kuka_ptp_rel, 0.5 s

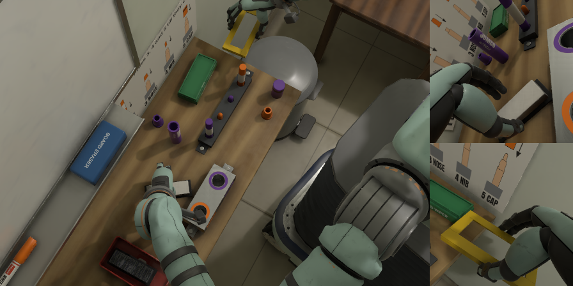R joints 88 43 -106 95 -154 26 -84, 525 -20 60, -11 36 -93, 94 34 2, 54, tips 14 10 105, 18 76 106, 3 76 105. L joints -1 68 -9 108 95 -53 -15, 401 379 36, 0 0 -100, -77 64 0, 43, tips 13 -11 104, 17 -67 105, 4 -67 105. Torso joints 224. Base. Camera 136 515 1234, 21 -23 -95, -74 -67 0

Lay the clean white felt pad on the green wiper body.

R: GRIP(38.6)
L: PTP_REL {A1 0.60, A2 -2.18, A3 -1.50, A4 -2.15, A5 -1.24, A6 0.79, A7 -2.07}
L: GRIP(27.0)
L: SET_thumb({thumb_x 0.0, thumb_y -7.1, thumb_z 0.0})
L: SET_index({index_x 0.0, index_y 8.9, index_z 0.0})
L: SET_middle({middle_x 0.1, middle_y 9.1, middle_z 0.0})
